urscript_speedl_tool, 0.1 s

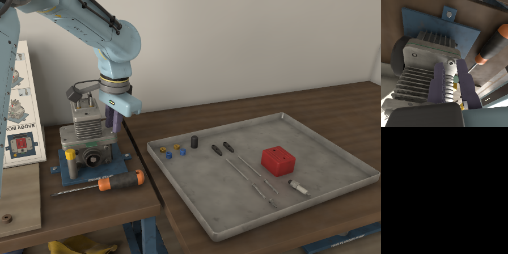R -177 396 736, -14 99 -1, 74 10 -66, 16. Base. Camera 507, 1 48 88, 100 -3 0

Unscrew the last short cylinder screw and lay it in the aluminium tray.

speedl(in_tool([0.004, 0.001, 0.008, 0.00, 0.00, 0.00]), a=5)
rq_move(197)
set_base([0.000, 0.000, 0.00])
